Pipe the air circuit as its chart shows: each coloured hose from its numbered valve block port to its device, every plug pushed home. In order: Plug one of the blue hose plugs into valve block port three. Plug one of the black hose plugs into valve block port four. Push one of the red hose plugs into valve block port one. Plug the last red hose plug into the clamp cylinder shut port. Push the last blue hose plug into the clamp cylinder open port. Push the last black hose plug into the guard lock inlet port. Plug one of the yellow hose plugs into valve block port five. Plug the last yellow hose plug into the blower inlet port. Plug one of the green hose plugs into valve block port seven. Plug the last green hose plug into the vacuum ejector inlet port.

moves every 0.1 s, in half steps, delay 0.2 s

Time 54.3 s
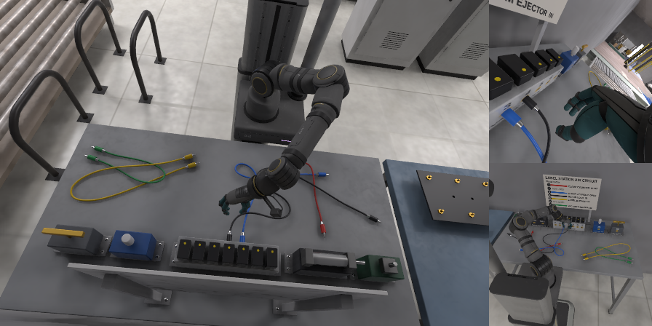C558 R517680318500599488400500503028t513519604i520560605m505560605e584619393

B500559499
B501557499
B501551500
B500542500
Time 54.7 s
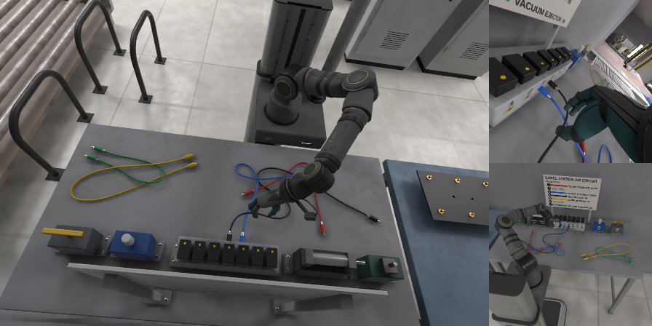C558 R541680316500599488400500503028t513519604i520560605m505560605e608619391

B500529500
B500514500
hold
hold
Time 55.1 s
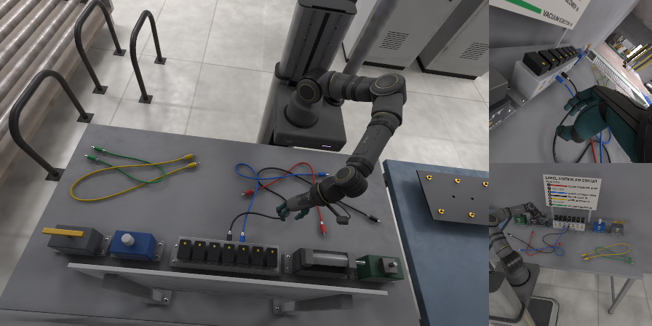C558 R558680314499599488400500503028t513519604i520560605m505560605e621619390

hold
hold
hold
hold
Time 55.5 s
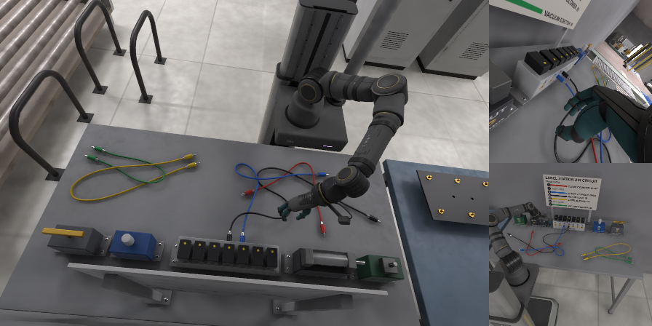C558 R557680315500599488400500503028t513519604i520560605m505560605e621619390

R496498505500506500500
R491498511500512500500
R483496523500524500500
R474496535500534500500
R468494545500544500500
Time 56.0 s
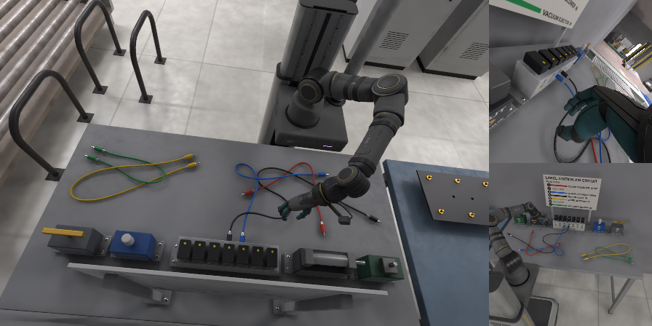C558 R557680315499599488400500506028t513519604i520560605m505560605e621620390

R465494550500548500500
R464496554500552500500
R464496554500552500500
R464498554500554500500
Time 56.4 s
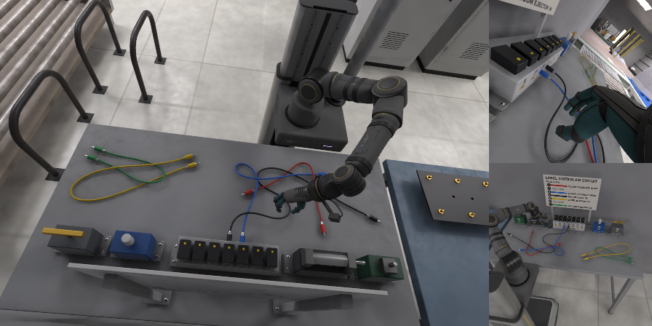C558 R552679322496599488404500529028t513519604i520560605m505560605e621621388

R462498553500554500500
R462500553500554500500
R462502553500552500500
R462506553500552500500
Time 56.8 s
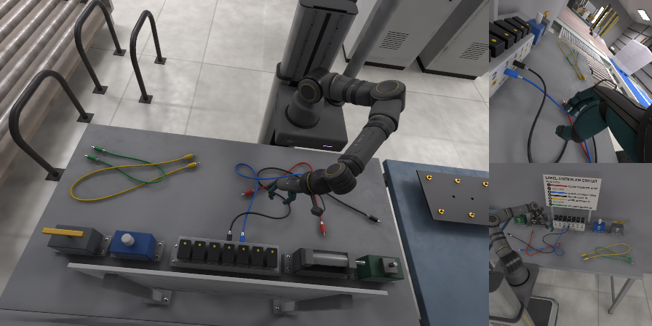C558 R546678331493599489417500555028t513519604i520560605m505560605e619623386

R464512554500554500500
R464522554500554500500
R465532552502552501500
R468544545502544501500
